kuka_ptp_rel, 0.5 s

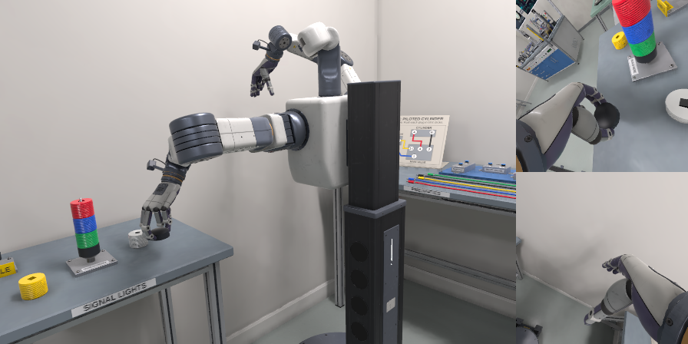R joints 131 27 -79 105 -83 101 -101, 429 -41 1260, 0 0 -100, 100 0 0, 96, tips 15 -12 123, 21 106 124, 4 106 125, -13 107 122, -28 104 102. L joints 76 114 -92 137 57 -102 136, 220 540 900, 1 0 -100, 38 -93 0, 49, tips 15 -13 124, 24 -77 126, 6 -77 125, -10 -40 60, -21 -40 54. Torso joints 647. Base. Camera -720 919 1261, 77 -61 -21, -63 -77 -6

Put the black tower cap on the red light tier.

R: PTP_REL {A1 0.04, A2 0.05, A3 0.03, A4 0.02, A5 0.04, A6 0.02, A7 -0.01}
L: PTP_REL {A1 -19.09, A2 -0.88, A3 34.62, A4 -10.27, A5 19.69, A6 -11.14, A7 3.70}
L: GRIP(34.2)
L: SET_ring({ring_x 0.2, ring_y -1.6, ring_z -3.1})
L: SET_little({little_x -0.5, little_y -1.5, little_z -3.1})
